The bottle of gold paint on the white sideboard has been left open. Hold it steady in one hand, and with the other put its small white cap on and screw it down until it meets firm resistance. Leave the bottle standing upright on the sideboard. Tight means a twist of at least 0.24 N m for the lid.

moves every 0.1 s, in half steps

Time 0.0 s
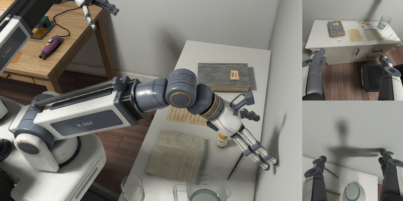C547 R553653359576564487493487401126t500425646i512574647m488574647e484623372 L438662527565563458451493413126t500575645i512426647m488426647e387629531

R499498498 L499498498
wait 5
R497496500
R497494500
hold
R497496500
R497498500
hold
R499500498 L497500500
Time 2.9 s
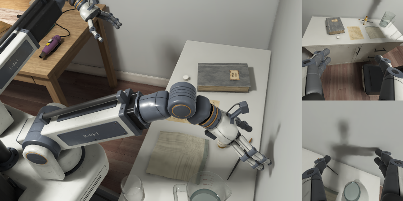C547 R552667366574566491506480402108t500437646i512562647m488562647e484636374 L441677524567562458452493413108t500563646i512438647m488438647e388644529

R492528590472454517500t500507500i500489500m500489500 L543538448499498493500t500493500i500511500m500511500
R491532599468448518500t500506500i500489500m500489500 L550544440498498491500t500494500i500511500m500511500
R492534603468446518500t500506500i500488500m500488500 L553548435498498491500t500494500i500511500m500511500
R492536606468444518500t500507500i500489500m500489500 L555548434497498492500t500494500i500511500m500511500
R493536607470444516500t500507500i500489500m500489500 L555546434498496491500t500493500i500510500m500510500
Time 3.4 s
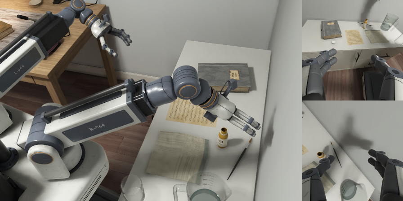C547 R551677392564576503551460424081t500447646i512545647m488545647e487638387 L454688508571556458452494412082t500553646i512455647m488455647e395656515

R495534606471442515500t500508500i500488500m500488500 L555544434498496491500t500492500i500504500m500504500
R495534606471442515500t500508500i500490500m500490500 L554544432498496491500t500491500i500504500m500504500
R495534606473442514500t500509500i500495500m500495500 L556544433498498491500t500491500
R495534606473440511500t500509500i500496500m500496500 L556542433497498490500t500495499i500508499m500508499
R495534606473440511500t500510500i500498500m500498500 L558540431497498490500t500501500i500501500m500501500
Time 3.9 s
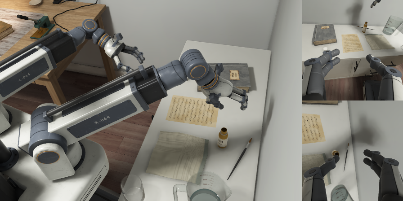C547 R550686418551585512583454470057t500460646i512534647m488534647e494641404 L468700492576549458454496411063t500542646i512462646m488462646e403668500

R495534606473440511500t500501499i500496499m500496499 L558538431497496490500t500495500i500503500m500503500
R493534607475440510500t500505499i500494499m500494499 L558536431498496491500t500498500i500497500m500497500
R489534606476438509500t500502500i500499500m500499500 L557534430498496491500
R486532605476438509500t500507500i500498500m500498500 L558532429498498491500
R482532603479438509500t500502500i500503500m500503500 L558530429497498490500t500501500
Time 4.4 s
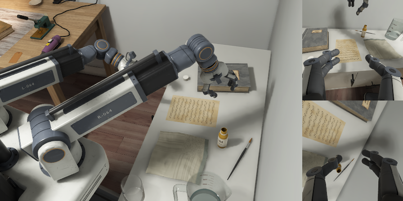C547 R548695443538591515589460521048t500465645i512530646m488530646e502644424 L482708476581543460456498410063t500540646i512460646m488460646e413679485

R479534603479438509500 L559528430497496490500
R473534601481438508500 L560526427497496490500
R468532602481436508500 L560524427497496490500
R461534599481436508500 L560522427497498490500
R457534598481436508500 L561520426497498490500
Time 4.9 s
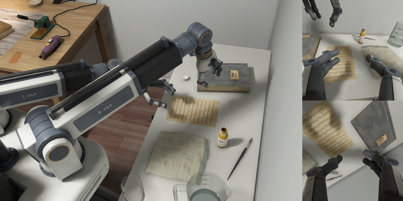C547 R541704468523596514566474571049t500466645i512533646m488533646e506648447 L498715458585535461458499409064t500541646i512460646m488460646e423689471

R450534595483438508500 L561518426497498490500
R446532593483436508500 L561516426497496490500
R444532593486436508500 L561514426497496490500
R441534593486436508500 L561514426498496491500
R442534591486436508500 L561514429498496491500
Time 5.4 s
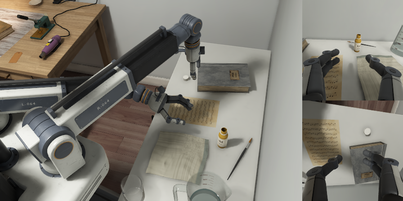C547 R528713492509599509520490597049t500466645i512533646m488533646e504655470 L514719439589527462461500408064t500541646i512460646m488460646e436697455

R444534590486438508500 L559516433498498491500
R450538582488444507500 L555522441497498492500
R459542571491452507500 L548526452498498494500
R472546548494466505500 L540528466
R481546528495480504500 L529528479500500497500
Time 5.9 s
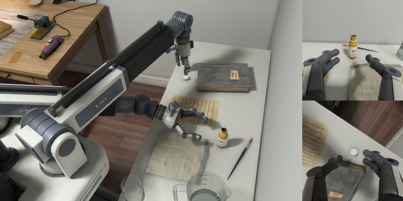C547 R518724511501600501475499597050t500466645i512533646m488533646e500663492 L527726426591521463463500407064t500541646i512460646m488460646e448705444

R490536510498490501500 L519520488
R497522502 L511512494
R499508498 L503504498
R499502498
hold
hold
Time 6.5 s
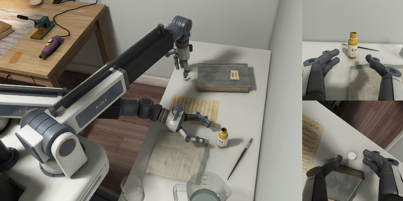C547 R517730512500600500471500596050t500466645i512533646m488533646e500668493 L530729424591521463462500407064t500541646i512460646m488460646e451709443

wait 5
L497494500
hold
hold
hold
R499502498t500505500i500496500m500496500 L505498496t500496500i500503500m500503500
R500508500 L514498492t500485498i500511499m500511499
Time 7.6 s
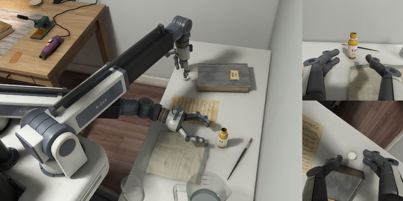C547 R517730512500600500471500596048t500467645i512532646m488532646e500668493 L530729424591521463462500407063t500540646i512460646m488460646e451708443

R502516499i500496500m500496500 L529500485t500494499i500504500m500504500
R504520499500502500500i500499500m500499500 L538500480t500502500i500500501m500500501
R507524499t500505499i500496500m500496500 L544502478i500497501m500497501
R508524501t500502500i500499500m500499500 L545504480t500499501i500503500m500503500
R506522501t500506499i500496500m500496500 L540506483t500490499i500507499m500507499
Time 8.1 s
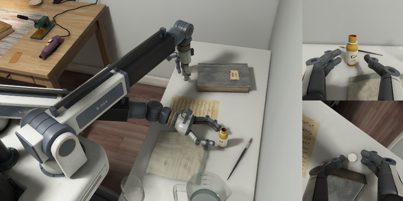C547 R518735513500600500472500596038t500473645i512528646m488528646e501673494 L539730420591521463462500407056t500537645i512464647m488464647e460710440

R506516501t500498500i500500501m500500501 L534506486t500497500i500503500m500503500
R506508501 L523502487t500490498i500508499m500508499
R503504500t500497501i500501500m500501500 L514500492t500502500i500499500m500499500
L505498496i500499500m500499500
Lt500505501
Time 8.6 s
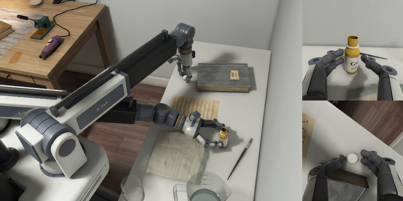C547 R520739513500600500472500596038t500472645i512527647m488527647e503676494 L546731417591521463462500407044t500530645i512470646m488470646e466711438

hold
hold
Lt500496500i500504500m500504500
R500500500 Lt500495500i500505500m500505500
R503504500 Lt500495500
R504508499 Lt500495500i500505500m500505500
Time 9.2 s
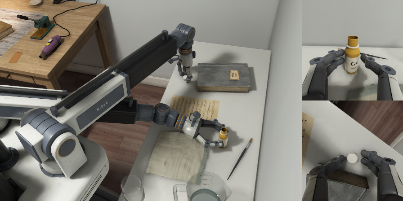C547 R520740513500600500472500596038t500472646i512527647m488527647e503676494 L546731417591521463462500407038t500528645i512473646m488473646e466711438

R504508499 Lt500495500i500505500m500505500
R503508500 Lt500495500
R497496500 Lt500495500i500505500m500505500
Lt500499500i500501500m500501500
Rt500499500 Lt500497499i500502499m500502499
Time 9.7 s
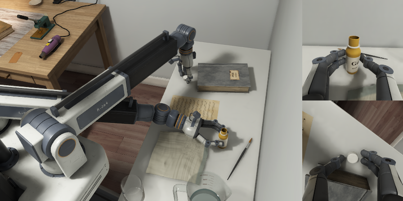C547 R520740513500600500472500596038t500472646i512527646m488527646e503677494 L546731417591521463462500407030t500524646i512477647m488477647e466711438

hold
Lt500495498i500503499m500503499
hold
Rt500505500i500495500m500495500 Lt500488496i500510498m500510498
Lt500476490i500520494m500520494
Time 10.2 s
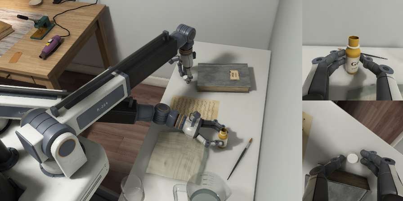C547 R520740513500600500472500596035t500473646i512525646m488525646e503677494 L546731417591521463462500407028t500523645i512478646m488478646e466711438

R497494500t500505500 Lt500466483i500528489m500528489
Rt500505500i500495500m500495500
Rt500505500i500496500m500496500 Li500526489
Rt500505500i500495500m500495500
Rt500505500i500495500m500495500
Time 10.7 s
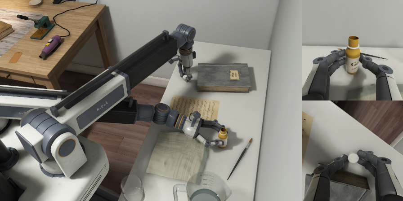C547 R520740513500600500472500596021t500481646i512519646m488519646e503677494 L546731417591521463462500407025t500521645i512479646m488479646e466711438

Rt500505500i500496500m500495500
Rt500501500i500499500m500499500
Rt500505498i500497499m500497499
Rt500509496i500494498m500494498
Rt500512495i500492497m500492497
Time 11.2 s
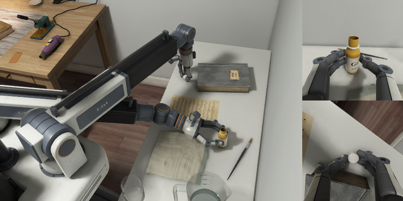C547 R520740513500600500472500596018t500482645i512518647m488518647e503677494 L546731417591521463462500407025t500521645i512479646m488479646e466711438

Rt500510496
Rt500510496i500491497m500491497
R499492498
R499484498500498500500
R501470494500496500500
R501454489500494500500
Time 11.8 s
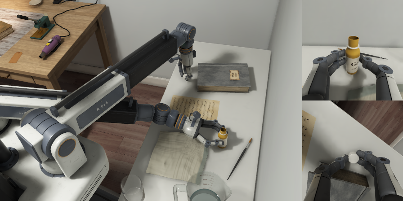C547 R520739513500600500471500596017t500483645i512517646m488517647e503675494 L546731417591521463462500407025t500521645i512479646m488479646e466711438

R506438475500488500500
R511428459500482500500
R517428438500476500500
R520434423500474500500
R525444412500472500500
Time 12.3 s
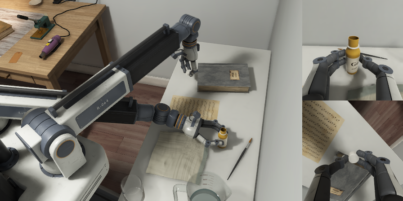C547 R523724503500600500458500591017t500483645i512517646m488517647e506661483 L546731417591521463462500407025t500521645i512479646m488479646e466711438

R527454405500470500500
R527460399500470500500
R529464398499470498500
R529468398499472498500
R529474401499472498500
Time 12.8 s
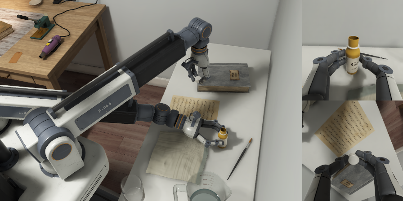C547 R531713476500600500435500576016t500483645i512515646m488518647e511654461 L546731417591521463462500407025t500521645i512479646m488479646e466711438

R527482402500472500500i500496499m500489496
R527488402500472500500
R527494402498472501500
R528496404497472500500
R527498405499474498500
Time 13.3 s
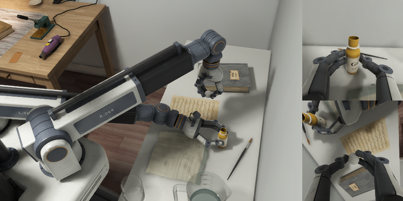C547 R538711452499600500418499558016t500483645i512515646m488518647e516652441 L546731417591521463462500407025t500521645i512479646m488479646e466711438

R527498405499474498500
R525498409500474500500
R524498417500476500500
R520500425499480498500
R518502432499482498500
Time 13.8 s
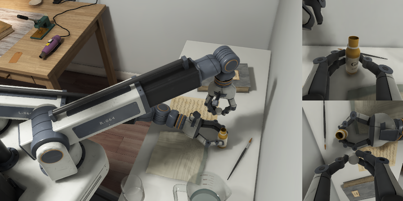C547 R544711432499600501409499541016t500483645i512515646m488518647e521652422 L546731417591521463462500407025t500521645i512479646m488479646e466711438

R515502442499484498500
R513502452500486500500
R507500464500490500500
R506498475500494500500
R501498489499496498500
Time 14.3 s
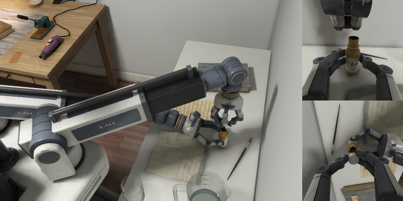C547 R548712419500600501404499529016t500483645i512515646m488518647e523653413 L546731417591521463462500407025t500521645i512479646m488479646e466711438

R499498496
hold
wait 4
R499496498
R496498495
R495502494
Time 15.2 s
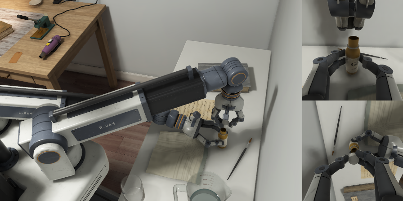C547 R548712418500600500404500529016t500483645i512515646m488518647e523653413 L546731417591521463462500407025t500521645i512479646m488479646e466711438

R492504493
R492506493
R494506492
R495506494
R496506495
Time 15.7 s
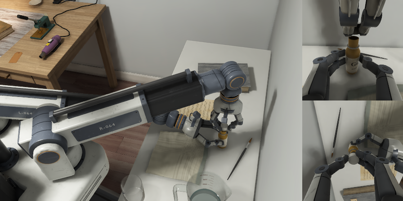C547 R547714416500600500404500529016t500483645i512515646m488518647e522655411 L546731417591521463462500407025t500521645i512479646m488479646e466711438

R496508498
R497510500t500509497m500488495
R497510500
R497508500
R497508500
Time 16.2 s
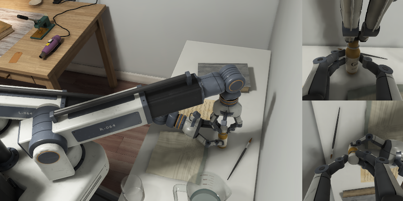C547 R547717416500600500404500529016t500482645i512514646m488517646e522657411 L546731417591521463462500407025t500521645i512479646m488479646e466711438

R498510501
R498496501
hold
R497488500
Lt500469484m500527488
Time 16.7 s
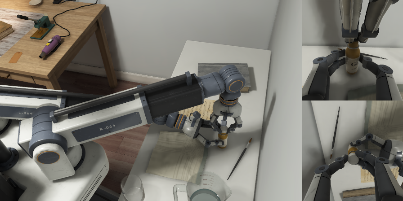C547 R547717416500600500404500529016t500482645i512514646m488517646e522658411 L546731417591521463462500407025t500521645i512479646m488479646e466711438

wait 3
R497500500
R497504500
R497508500t500511496i500497499m500490497
R498508501
R498508501
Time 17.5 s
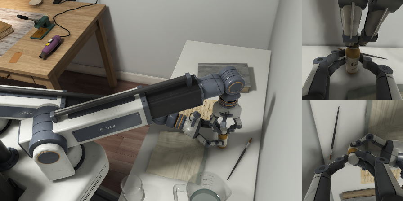C547 R546719416500600500404500529016t500482645i512514646m488518646e522659411 L546731417591521463462500407025t500521645i512479646m488479646e466711438

R498508501 Lt500468483m500526489
R497510500
R497496500
hold
hold
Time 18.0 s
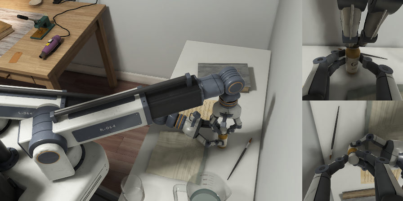C547 R547719416500600500404500529016t500483645i512515646m488518646e522659411 L546731417591521463462500407025t500521644i512479646m488479646e466711438

hold
hold
hold
R498498501500510500500t500516493i500491497m500484494
R497500500500538500500t500526487i500483493m500476490
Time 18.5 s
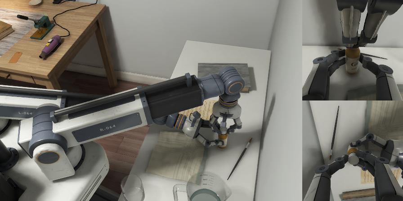C547 R547719416500600500405500530016t500483645i512515646m488518646e522659411 L546731417591521463462500407025t500521644i512479646m488479646e466711438

R497500500500568500500t500532482i500478490m500471486
R496500498500592500500
R496500501500606500500
R496500501500614500500
R496500501500614500500
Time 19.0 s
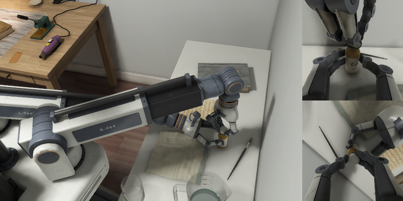C547 R546719416500600500452500588014t500484645i512513645m488518646e521659411 L546731417591521463462500407025t500521644i512479646m488479646e466711438

R496500501500614500500
R497500502502614499500
R497500502502616499500
R497500502500616500500
R497500502501614502500
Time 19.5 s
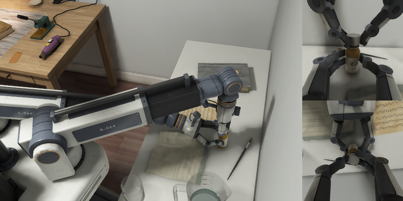C547 R546719416501600500546499589014t500484645i512513645m488518646e520659411 L546731417591521463462500407025t500521644i512479646m488479646e466711438

R497500502501614502500
R498500501500614500500
R500500503500614500500
R500500503500614500500
R498500501500616500500
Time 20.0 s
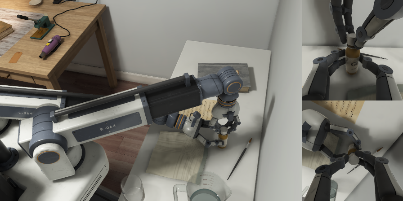C547 R546720417501600500598499522014t500484645i512513645m488518646e521660412 L546731417591521463462500407025t500521644i512479646m488479646e466711438

R500500500500616500500
R500500500500614500500
R500500500501614502500
R500500500501614502500
R500500497500616500500
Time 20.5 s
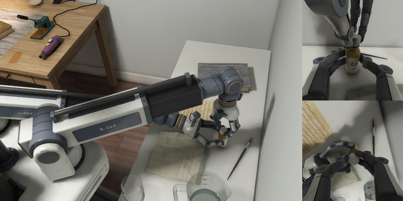C547 R546720417500600500566500424014t500484645i512513645m488518646e521660412 L546731417591521463462500407025t500521644i512479646m488479646e466711438

R500500497500616500500
R499500498500612500500
R499500498500606500500
R498500497500596500500
R498500497500582500500
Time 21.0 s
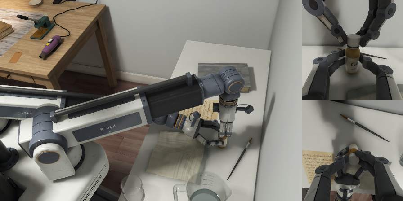C547 R547720417500600499480499402014t500484645i512513645m488518646e522660412 L546731417591521463462500407025t500521644i512479646m488479646e466711438

R498500497500568500500i500481491m500470485
R498500497500556500500
R498500497500546500500
R498500497500536500500
R496500498500528500500i500485494
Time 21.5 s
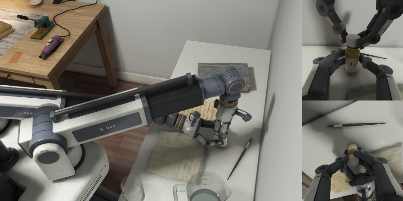C547 R547720417500600499439500421012t500484645i512510644m488518646e522660412 L546731417590521463462500408025t500520644i512478646m488478647e466711438

hold
R497500500
Ri500488494
hold
hold
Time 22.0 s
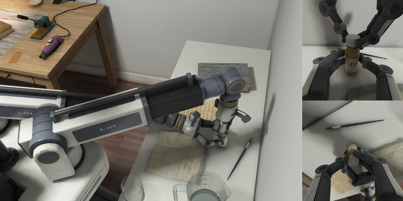C547 R547720417500600499434500425012t500484645i512509644m488519646e522660412 L546731417590521463462500408025t500520644i512478646m488478647e466711438

R497502500500510500500
R496500498500518500500
R496500498500524500500 Lt500470485i500527488m500528488
R496502498502526499500i500489495m500468484
R497502500500520500500
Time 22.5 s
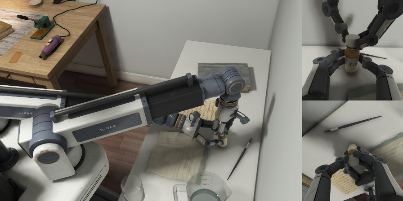C547 R547720417500600500425500434012t500484645i512509644m488519646e522660412 L546731417590521462462500408025t500520644i512478647m488478647e466711438

R497502500500510500500
hold
Ri500491496
hold
R497500500500506500500
